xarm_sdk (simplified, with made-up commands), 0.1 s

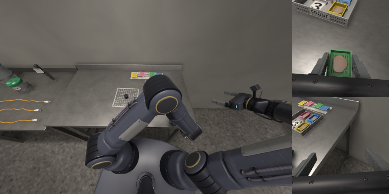R 471 -380 159, 61 55 -57, 67 -74 0, 110. L 370 -114 29, 69 31 -66, 41 -91 0, 51. Base. Camera 43 11 656, 56 11 -82, 19 -98 0
right.set_servo_cartesian([470.9, -379.6, 159.3, 179.7, -54.9, 42.1])
right.set_gripper_position(850)
left.set_servo_cartesian([369.9, -113.8, 29.4, 180.0, -48.8, 24.2])
left.set_gripper_position(394)
base.move(0.0, 0.0, 0.0)

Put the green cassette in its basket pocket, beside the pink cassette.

right.set_servo_cartesian([470.7, -379.6, 159.4, 179.7, -54.9, 42.2])
left.set_servo_cartesian([377.7, -102.7, 71.8, 180.0, -48.8, 23.2])
left.set_gripper_position(364)
